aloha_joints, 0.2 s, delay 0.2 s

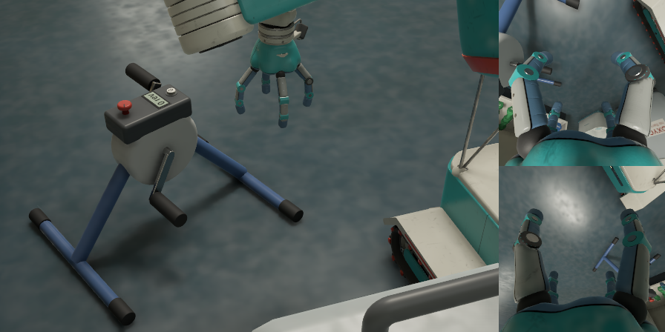R joints 95 24 -64 107 74 -102 9, 419 10 491, 0 0 -100, 0 100 0, 126, tips 0 -73 123, 72 0 123, 0 72 123, -72 0 123. L joints -11 79 6 135 62 -78 128, 294 438 385, -4 5 -100, -6 -100 -4, 105, tips 0 59 123, 59 0 123, 0 -59 123, -59 0 123. Torso joints 31. Camera -700 752 1063, 76 -20 -62, -28 -96 -3
[-0.194, 1.374, 0.105, 2.358, 1.081, -1.366, 2.233, 0.83, 0.000, 0.059, 0.123, 0.059, 0.000, 0.123, 0.000, -0.059, 0.123, -0.059, 0.000, 0.123, 1.651, 0.414, -1.111, 1.864, 1.284, -1.784, 0.151, 1.00, 0.000, -0.073, 0.123, 0.072, 0.000, 0.123, 0.000, 0.072, 0.123, -0.072, 0.000, 0.123, 0.031]

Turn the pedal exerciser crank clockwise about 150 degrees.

[-0.248, 1.346, 0.064, 2.092, 0.960, -1.159, 1.912, 0.67, 0.000, 0.050, 0.124, 0.048, 0.000, 0.123, 0.000, -0.048, 0.123, -0.048, 0.000, 0.123, 1.650, 0.414, -1.111, 1.864, 1.283, -1.784, 0.151, 1.00, 0.000, -0.073, 0.123, 0.072, 0.000, 0.123, 0.000, 0.072, 0.123, -0.072, 0.000, 0.123, 0.031]
